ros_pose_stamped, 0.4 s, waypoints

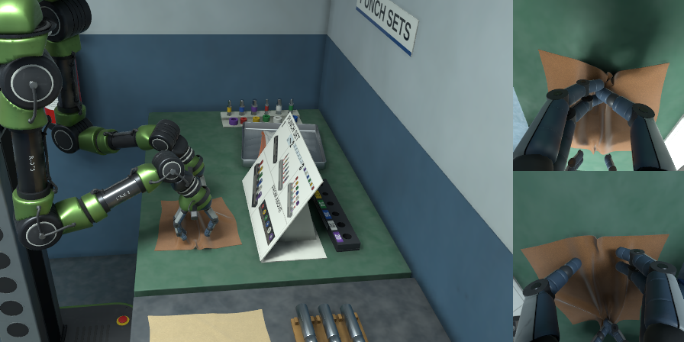R 425 -118 861, -1 0 -100, -100 -1 1, 49, tips 0 -34 146, 12 33 147, -12 33 147. L 417 65 857, -1 0 -100, 100 1 -1, 0, tips 0 5 141, 12 -1 142, -12 3 145. Base. Camera 380 -1304 1798, 15 84 -52, 99 -15 4
right_pose: {position: {x: 0.4245, y: -0.1183, z: 0.8611}, orientation: {x: 0.710, y: -0.705, z: -0.004, w: 0.005}}
right_gripper: {position: 0.0495}
right_thumb: {thumb_x: 0.0000, thumb_y: -0.0339, thumb_z: 0.1458}
right_index: {index_x: 0.0115, index_y: 0.0328, index_z: 0.1468}
right_middle: {middle_x: -0.0115, middle_y: 0.0326, middle_z: 0.1469}
left_pose: {position: {x: 0.4170, y: 0.0646, z: 0.8566}, orientation: {x: -0.705, y: -0.709, z: 0.004, w: 0.004}}
left_gripper: {position: 0.0000}
left_thumb: {thumb_x: 0.0000, thumb_y: 0.0049, thumb_z: 0.1415}
left_index: {index_x: 0.0115, index_y: -0.0013, index_z: 0.1424}
left_middle: {middle_x: -0.0115, middle_y: 0.0029, middle_z: 0.1450}
base: {forward: 0.0000, left: 0.0000, turn_left: 0.000}

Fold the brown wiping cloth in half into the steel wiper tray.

right_pose: {position: {x: 0.4260, y: -0.1161, z: 0.8577}, orientation: {x: 0.713, y: -0.701, z: -0.001, w: 0.003}}
right_gripper: {position: 0.0499}
right_thumb: {thumb_x: 0.0000, thumb_y: -0.0342, thumb_z: 0.1458}
right_index: {index_x: 0.0115, index_y: 0.0333, index_z: 0.1469}
right_middle: {middle_x: -0.0115, middle_y: 0.0331, middle_z: 0.1470}
left_pose: {position: {x: 0.4168, y: 0.0645, z: 0.8500}, orientation: {x: -0.705, y: -0.709, z: 0.004, w: 0.004}}
left_thumb: {thumb_x: 0.0000, thumb_y: -0.0073, thumb_z: 0.1348}
left_index: {index_x: 0.0115, index_y: 0.0066, index_z: 0.1384}
left_middle: {middle_x: -0.0115, middle_y: 0.0170, middle_z: 0.1371}
